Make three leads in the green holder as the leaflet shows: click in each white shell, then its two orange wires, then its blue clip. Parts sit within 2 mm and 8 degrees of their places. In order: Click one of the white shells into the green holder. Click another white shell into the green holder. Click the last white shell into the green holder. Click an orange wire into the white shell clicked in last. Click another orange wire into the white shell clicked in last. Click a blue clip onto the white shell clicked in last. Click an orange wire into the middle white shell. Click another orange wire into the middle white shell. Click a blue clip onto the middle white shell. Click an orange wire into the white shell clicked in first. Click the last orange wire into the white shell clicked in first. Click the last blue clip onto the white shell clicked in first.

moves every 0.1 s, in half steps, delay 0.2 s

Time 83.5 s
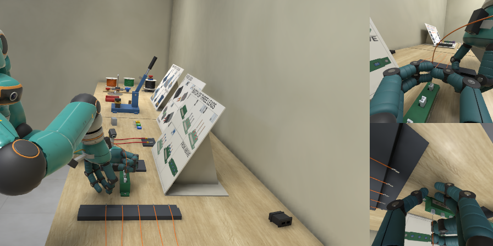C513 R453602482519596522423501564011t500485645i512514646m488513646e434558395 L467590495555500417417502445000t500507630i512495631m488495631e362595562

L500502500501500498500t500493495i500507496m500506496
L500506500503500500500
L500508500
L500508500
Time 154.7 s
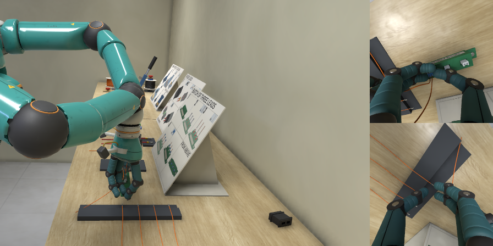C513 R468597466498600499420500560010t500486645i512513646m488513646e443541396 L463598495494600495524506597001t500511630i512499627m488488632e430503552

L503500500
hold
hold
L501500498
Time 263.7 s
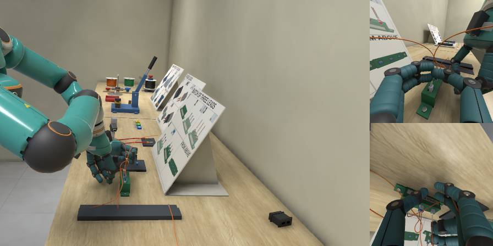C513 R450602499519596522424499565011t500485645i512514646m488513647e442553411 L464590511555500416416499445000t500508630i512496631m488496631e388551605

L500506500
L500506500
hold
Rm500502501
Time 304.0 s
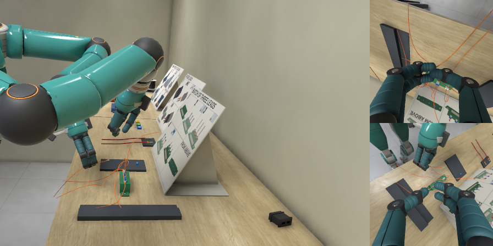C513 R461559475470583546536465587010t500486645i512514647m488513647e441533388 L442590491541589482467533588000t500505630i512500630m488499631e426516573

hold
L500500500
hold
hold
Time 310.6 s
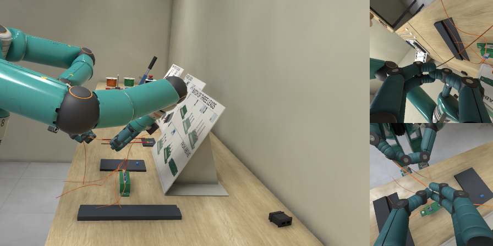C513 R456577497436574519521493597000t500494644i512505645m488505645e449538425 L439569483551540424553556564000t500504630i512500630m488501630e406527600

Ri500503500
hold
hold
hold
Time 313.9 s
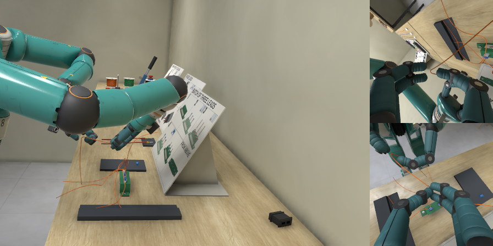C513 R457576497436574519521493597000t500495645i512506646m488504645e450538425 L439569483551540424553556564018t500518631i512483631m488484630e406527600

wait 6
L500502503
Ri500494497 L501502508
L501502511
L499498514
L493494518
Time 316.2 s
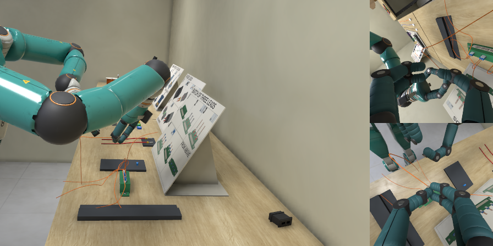C513 R457571495456582538532475591000t500495645i512506646m488504645e447538407 L440564495551536422539571559020t500519629i512482631m488482630e392525611

R503494497503506493500 L524502489464484535500
R501496498503502497500 L522508476467484535500e507556482
R500498500 L517508475469486532500e508552481
L512508482477490522500e504542485
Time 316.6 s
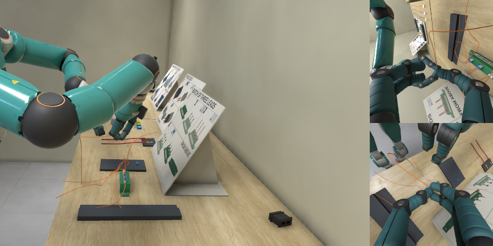C513 R458568494469583546536465587000t500495645i512506646m488504645e445538400 L447562498552529420508592538020t500519629i512482631m488482630e388531613

L507506488486494514500e502528491
Le501512496
hold
hold
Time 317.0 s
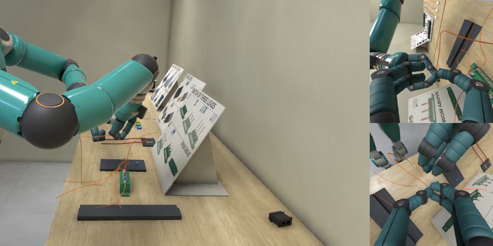C513 R458568494469583547536464586000t500495645i512506646m488504645e445538400 L450563494554524419488597521020t500519629i512482631m488482630e389540609

hold
L501506498503502497500t500498500i500502500m500502500
L501512496504504495500t500497499i500502499m500502499
L502514494505504494500t500496500i500503500m500503500
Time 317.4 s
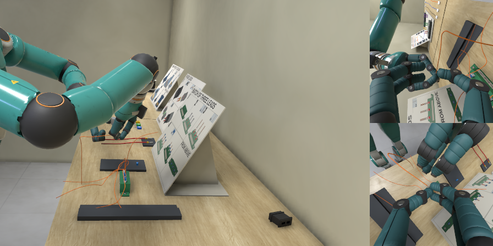C513 R458568494469583547536464586000t500495645i512506646m488504645e445538400 L450563494554524419488597521020t500519629i512482631m488482630e389540609

L505514491506502492500t500499500i500501500m500501500
L506512489t500498499i500502499m500502499
L507508488t500501500i500501500m500501500
L508504491t500499499i500502499m500502499
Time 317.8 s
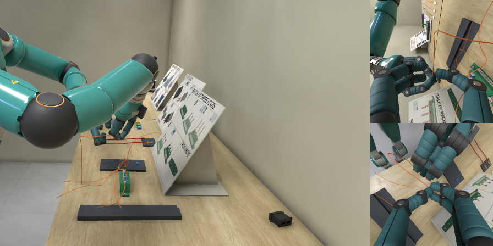C513 R458568494469583547536464586000t500495645i512506646m488504645e445538400 L451566492553525419493597525014t500516629i512484630m488484630e390542608

L506502492t500501501i500500501m500500501
Lt500498500i500501500m500501500
Lt500499501i500501501m500501501
Lt500499500i500501500m500501500
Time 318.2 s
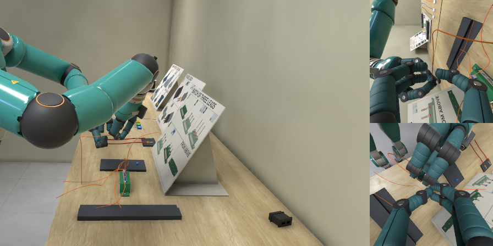C513 R458568494469583547536464586000t500495645i512506646m488504645e445538400 L452567491553525419493597525013t500516629i512486630m488486630e392543606

Lt500501500i500499500m500499500
Lt500497500i500504500m500504500
Lt500496500i500505500m500505500
hold
Lt500496500i500505500m500505500
Lt500497500i500505500m500505500
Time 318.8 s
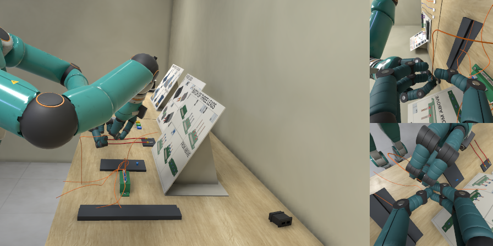C513 R458568494469583547536464586000t500495645i512506646m488504645e445538400 L452567491553525419493597525010t500514629i512487630m488487630e392543606

Lt500497500i500505500m500505500
Lt500496500
Lt500496500i500505500m500505500
Lt500496500i500505500m500505500
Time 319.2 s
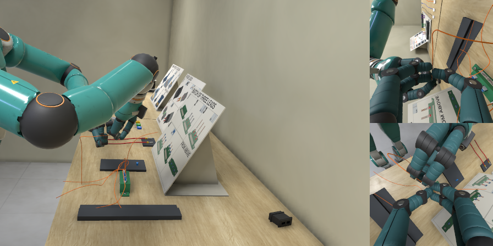C513 R458568494469583547536464586000t500495645i512506646m488504645e445538400 L452567491553525419493597525000t500509629i512493631m488493631e392543606

Lt500499499i500502499m500502499
Lt500496497i500504497m500504497
Rt500504498i500495498 Lt500495497m500504497
hold
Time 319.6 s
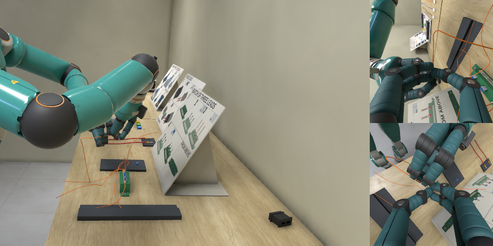C513 R458568494469583547536464586000t500495645i512506645m488504645e445538400 L452567491553525419493597525000t500508631i512496632m488496632e392543606

L499500502
Rt500505498 L497500503
L497498503
hold
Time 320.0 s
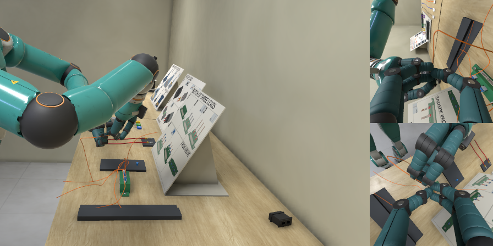C513 R458568494469583547536464586000t500495645i512506645m488504645e445538400 L452567491553525419493597525000t500507630i512496632m488496631e392543606

Rt500504498m500498499
Rt500501500i500497499m500500501
hold
hold
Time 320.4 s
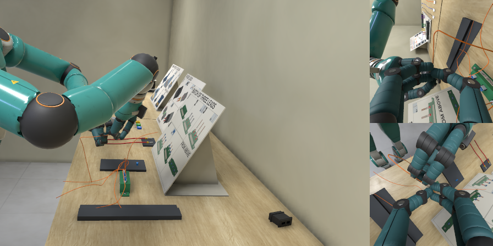C513 R458568494469583547536464586000t500495645i512506646m488504645e445538400 L452567491553525419493597525000t500507630i512496632m488496632e392543606

Ri500497499
Ri500498499 L500500500
Rt500501500i500499500
Rt500499500i500501500m500501500
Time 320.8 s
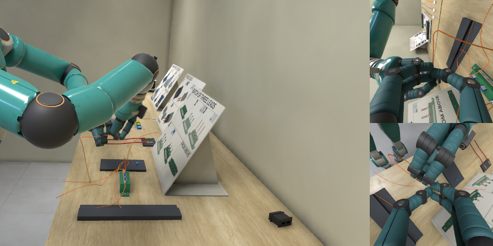C513 R458568494469583547536464586000t500494645i512506646m488505646e445538400 L452567491553525419493597525000t500507630i512496632m488496632e392543606

Rt500498500i500502500m500502500
Rt500496500i500503500m500504500
Rt500495500i500504500m500505500
Rt500493500i500507500m500507500
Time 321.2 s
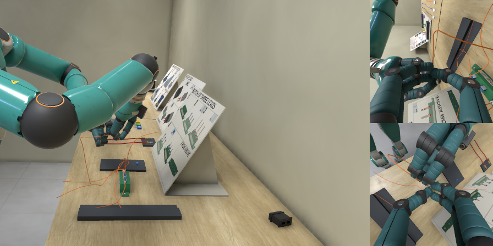C513 R458568494469583547536464586000t500493646i512508646m488505646e445538400 L452567491553525419493597525000t500507630i512496632m488496632e392543606

Ri500506500
Ri500503500
hold
Ri500499500
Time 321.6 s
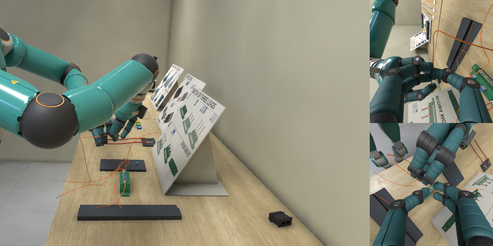C513 R458568494469583547536464586009t500487646i512513646m488512646e445538400 L452567491553525419493597525000t500507630i512496632m488496632e392543606

hold
hold
hold
hold
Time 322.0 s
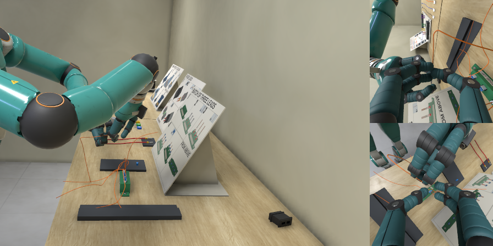C513 R458568494469583547536464586011t500485646i512514646m488513646e445538400 L452567491553525419493597525000t500507630i512496632m488496632e392543606

R503498500
R506494499
R512488494500498497500
R517484488499496494500
R521484471500490487500
R519490454500480477500
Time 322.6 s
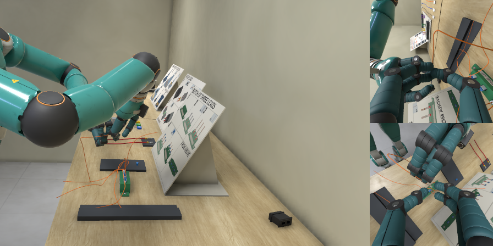C513 R459567493469583547535464586011t500485646i512514646m488513646e446537400 L452567491553525419493597525000t500507630i512496632m488496632e392543606

R506510448500472469500 L503504505496500505500
R489534453498468465500 L506508512489496514500
R471560469496464463500 L511516527477492528500
R457580483495462462500 L517522539466488539500
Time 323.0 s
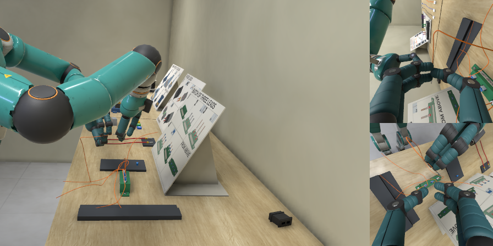C513 R463566485477587543517460590011t500485646i512514646m488513646e444535395 L452567491553524419492597524000t500507630i512496632m488496632e392543607

R454586499493462464500 L521528548459486547500
R458580510492462465500 L522528549460486550500
R470564527489462466500 L523528547458486551500
R482552542489462466500 L523530547457488553500
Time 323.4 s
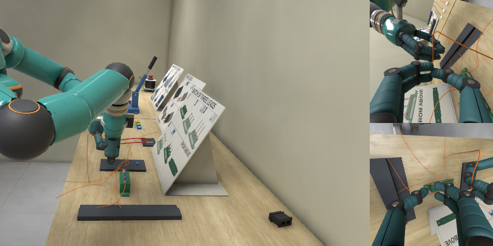C513 R455582480491593537480462590011t500485646i512514646m488513646e439541388 L455572499553520418464593500000t500507630i512496632m488496632e384548609

R491544549488462467500 L522530546456490552500
R491542552485462470500 L518530541457490550500
R493538551484462472500 L514532527458490551500
R493534546486464473500 L510534510457492553500
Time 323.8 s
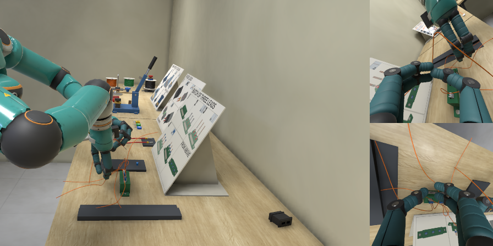C513 R451593486504595530451475583011t500485646i512514646m488513646e441546396 L460577508554515417437572472000t500507630i512496632m488496632e381548611

R494526533488474480500 L506534499458494551500
R496516520492486488500 L505534497462494547500
R500508510497494495500 L504526495471496536500
L501516496481498523500
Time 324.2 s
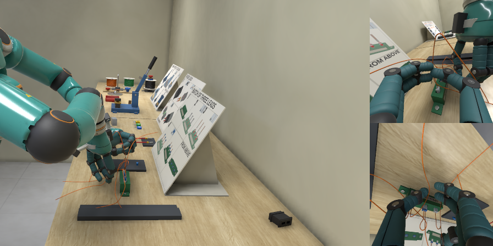C513 R449601497517596522425498566011t500485646i512514646m488513646e444548409 L463585513555508417418524449000t500507630i512496632m488496632e383549609

L500506497491500511500
hold
hold
hold
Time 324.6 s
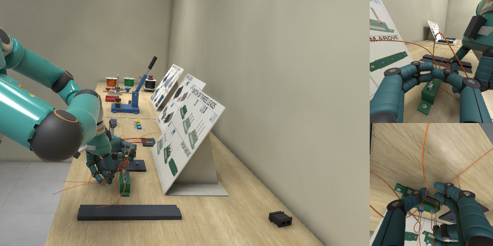C513 R449602498519596521423501564011t500485646i512514646m488513646e445548411 L463588512555505416416499445000t500507630i512496632m488496632e385550607

hold
hold
hold
hold
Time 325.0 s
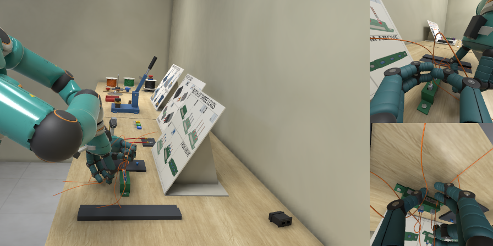C513 R449602498519596521423500564011t500485646i512514646m488513646e445548411 L463588512555505416416500445000t500507630i512496632m488496632e385550607

hold
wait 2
L504506501498500493500
L506510502496500489500
L504508501496500492500
